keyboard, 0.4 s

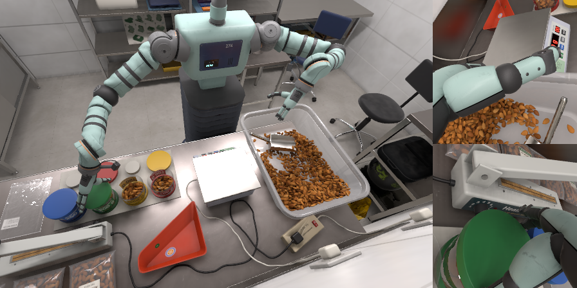R -389 735 266, 3 99 11, -47 11 -88, 81, tips 15 -16 101, 22 119 84, 3 111 100. L 305 572 569, -10 96 25, 44 -18 88, 26, tips 85 -31 68, 19 -68 88, 4 -71 93. Base. Camera 838, 6 82 56, 100 -7 0

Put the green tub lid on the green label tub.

R> d1 f8 w1 k5 j2
